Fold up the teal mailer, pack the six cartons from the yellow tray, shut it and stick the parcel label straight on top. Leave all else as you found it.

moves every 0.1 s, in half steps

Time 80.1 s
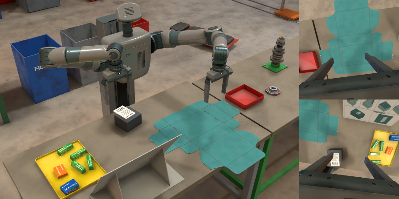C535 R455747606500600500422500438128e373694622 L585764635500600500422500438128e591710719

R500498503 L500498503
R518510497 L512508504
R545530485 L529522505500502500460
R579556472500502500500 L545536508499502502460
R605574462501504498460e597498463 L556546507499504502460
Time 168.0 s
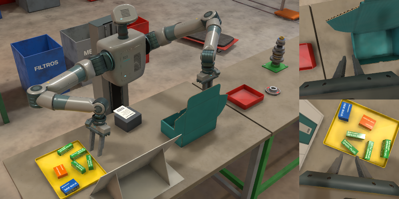C535 R425805568484597480422500563050e354740604 L579782657506600493421500439024e589696744

R500460503e505458497 L500462503e498462496
R500442503e504446498 L500444503e498450496
R500434503e504442498 L500434503e498444499
R500436503e504442498 L500436503e500446497
R500444503e505444497 L500446503e501448496
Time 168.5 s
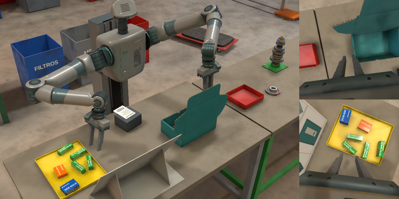C535 R425795568484597480422500563050e354730604 L579772657506600493421500439024e589686744

R500462503e505454497 L500464503e502460494
hold
hold
hold
hold
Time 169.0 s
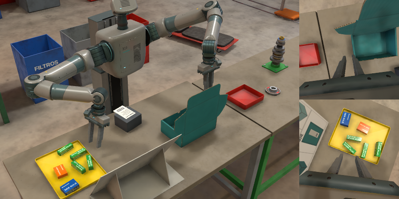C535 R425791568484597480422500563050e354724604 L579768657506600493421501439024e589681744

hold
B500500495
B500500481
B500500464
B500500454
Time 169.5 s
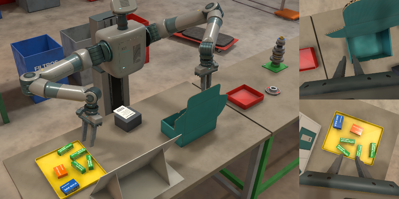C535 R413790570482597481427500568050e347724609 L573768648506600492417500445024e588680737

B500500458
B499500473
L503498505
hold
hold
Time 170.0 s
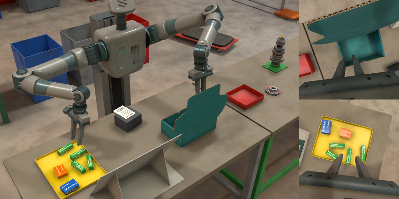C535 R402790573481597482431500573050e336724618 L566767640505600492413500450024e587680725

hold
hold
hold
hold
hold
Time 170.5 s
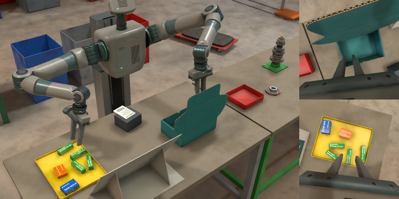C535 R401790573481597482431500573050e336724618 L566767640505600492413501450024e587680725

R500530503
R500562503
R500590503
R500596503
R500592503500498500500
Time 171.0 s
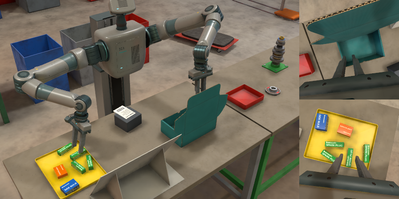C535 R401805573481597483432500573050e336726617 L566767640505600492413501450024e587680725

R500580503
R500552503
R500526503498500499460
R500506503498500499460
R500498503498500499469
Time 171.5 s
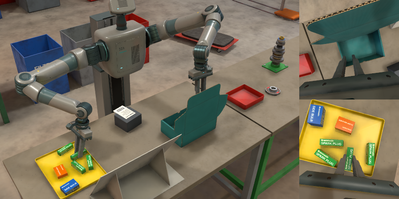C535 R401814573481597482431500572023e338728616 L566767640505600492413501450024e587680725

hold
hold
hold
R500460503 L527498527
R502422504 L557498557
R512374507500498500500 L590498589e550512594
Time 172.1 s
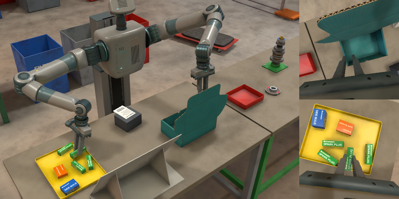C535 R401807573482597482431501572023e336728617 L571767645505600492413501450024e589681729

R530354517500494500500 L609498607e553516612
R573372534500480503500e541454469 L619498614e550520623
R618408552500464503500e572446445 L622500617e546528625
R653450565500452503500e603442427 L620500615e539532624
R670474573502446501500e621446423 L621500614e532534619
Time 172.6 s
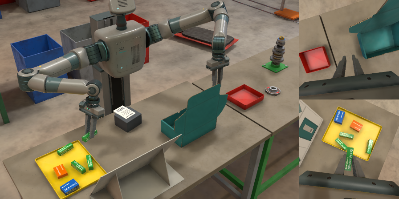C535 R421786581485596478417500556023e345719610 L596767668505600491413500450024e599685755

R674488577501444498500e637450426 L609500604e527540604
R676494581501444498500e649452430 L590498589e523548586
R676496581501446498500e661456438 L557500559e517540552
R678496579501446498500e672462446 L529500531e510524523
R678496579501446498500e676466457
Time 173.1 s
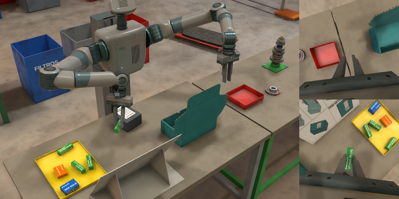C535 R458785597494596474402499520023e376709597 L610768682505600491413500450024e604693773

R678496579501444498500e679472470
R676498581501444498500e677478481
R679496581501444498500e680484494
R679496581501444498500e674490504
R679496581503446497500e668496515
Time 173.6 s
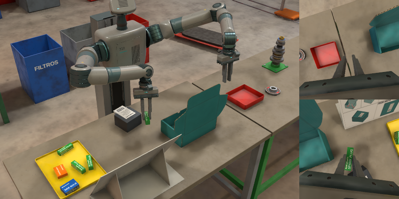C535 R495784614504597474402498480023e414703593 L610768682505600492413500450024e604694773

R676496581503446497500e666502527
R676494581501446496500e659502536
R676494581500444497500
R676496581500446497500
R676494581500460497500
